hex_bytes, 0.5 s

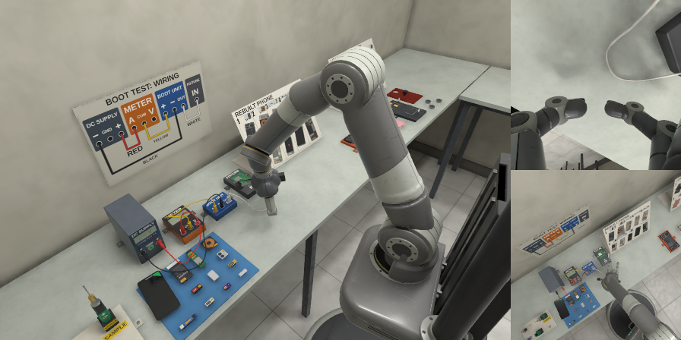R 10 837 823, 14 98 15, -6 -14 99, 22, tips 0 -24 158, 30 125 157, 0 22 160, -30 124 157. Base. Camera 1721, -4 63 77, 100 6 0

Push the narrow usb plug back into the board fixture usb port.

6F964A86E9976094A4DB1800800800800800800800800800800800800800800800
